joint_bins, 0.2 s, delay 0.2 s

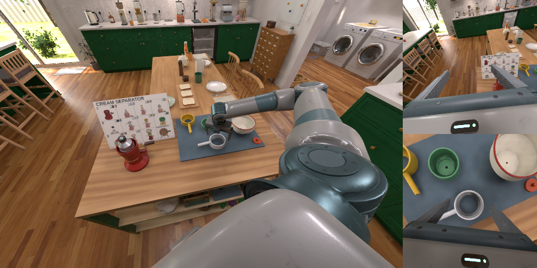R joints 66 69 -90 119 -126 80 113, 501 -455 89, 17 -24 -96, -83 -55 0, 120. L joints 87 69 -38 132 77 -85 -136, 563 322 616, 85 -23 -47, -28 -96 -3, 128. Torso joints 778. Base. Head -36 48. Camera 118 -46 721, 54 -39 -75, -59 -81 0

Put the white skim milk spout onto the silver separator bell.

128 128 128 128 128 128 128 239 128 128 128 128 128 128 128 255 128 128 128 128 128 128
